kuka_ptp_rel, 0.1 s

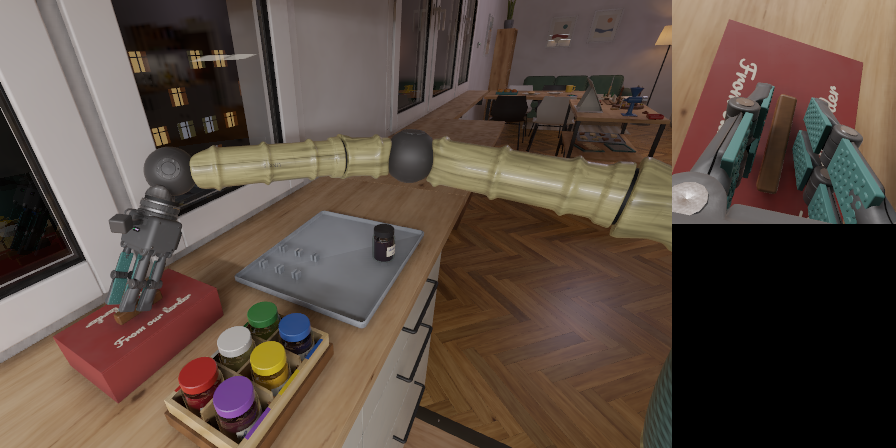R joints 93 21 91 62 115 65 -43, 983 43 1007, 12 58 -80, 98 -19 1, 29. Torso joints 582. Base. Camera 486 338 1363, 31 -83 -46, -94 -32 -4

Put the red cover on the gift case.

PTP_REL {A1 -0.05, A2 -0.04, A3 0.01, A4 -0.14, A5 0.02, A6 0.01, A7 -0.12}
